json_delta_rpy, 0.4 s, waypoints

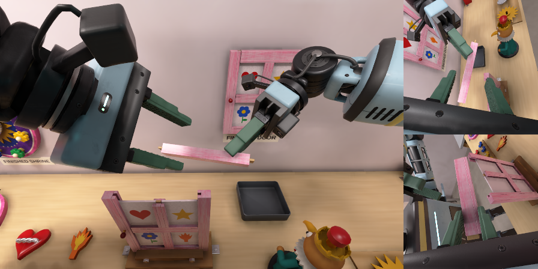R 416 -57 1142, -50 72 -47, 54 -16 -82, 27. L 375 32 1197, 35 -64 -69, -81 16 -56, 53. Base. Camera 187 0 1354, 79 -1 -61, -1 -100 0

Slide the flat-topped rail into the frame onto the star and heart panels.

{"right": {"position": {"x": 0.3, "y": -0.4, "z": -0.4}, "grip": 0.00}, "left": {"position": {"x": 36.3, "y": -40.6, "z": -59.7}, "rotation": {"roll": 0.1, "pitch": -0.8, "yaw": -1.1}}, "base": {"forward": 0.0, "left": -0.1, "turn_left": 0.0}}
